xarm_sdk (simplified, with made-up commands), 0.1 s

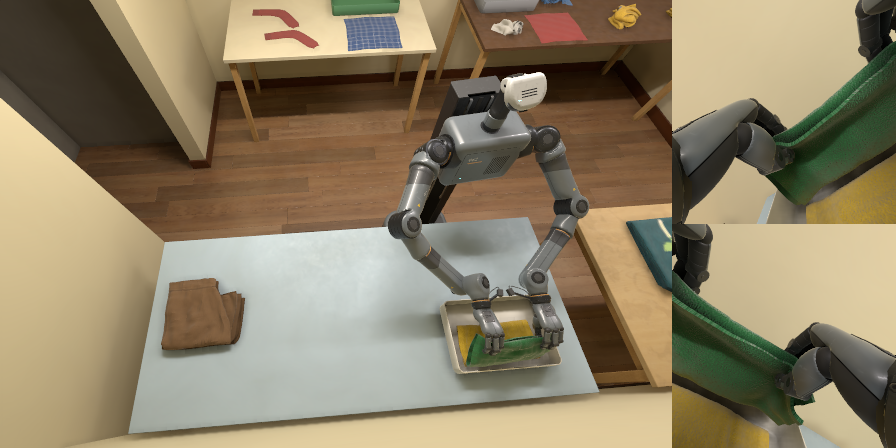R 747 -145 145, 70 -6 -72, 71 -7 70, 6, tips 16 37 122, 25 58 124, 6 60 124, -13 55 121. L 763 34 145, 69 -5 -72, -72 7 -69, 6, tips 18 -37 122, 25 -59 124, 6 -59 124, -13 -54 121. Base. Camera 788 -699 1329, -46 8 -88, 18 98 0
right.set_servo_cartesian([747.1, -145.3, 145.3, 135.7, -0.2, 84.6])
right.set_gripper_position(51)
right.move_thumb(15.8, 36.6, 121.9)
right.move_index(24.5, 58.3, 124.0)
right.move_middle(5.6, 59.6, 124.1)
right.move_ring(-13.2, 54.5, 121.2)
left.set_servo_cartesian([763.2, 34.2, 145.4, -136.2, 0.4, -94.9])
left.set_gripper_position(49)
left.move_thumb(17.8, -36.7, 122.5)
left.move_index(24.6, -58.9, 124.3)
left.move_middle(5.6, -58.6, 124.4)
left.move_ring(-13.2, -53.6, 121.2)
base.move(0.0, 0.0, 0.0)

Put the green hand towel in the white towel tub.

right.set_servo_cartesian([749.3, -146.3, 125.0, 136.2, -0.1, 84.1])
right.set_gripper_position(0)
right.move_thumb(17.3, 42.6, 120.1)
right.move_index(24.6, 54.5, 122.9)
right.move_middle(5.6, 57.5, 123.2)
right.move_ring(-13.3, 54.4, 121.2)
left.set_servo_cartesian([766.4, 32.2, 124.1, -136.8, 0.3, -95.4])
left.set_gripper_position(0)
left.move_thumb(18.1, -43.2, 120.3)
left.move_index(24.7, -54.8, 123.0)
left.move_middle(5.6, -56.2, 123.2)
left.move_ring(-13.3, -54.0, 121.2)
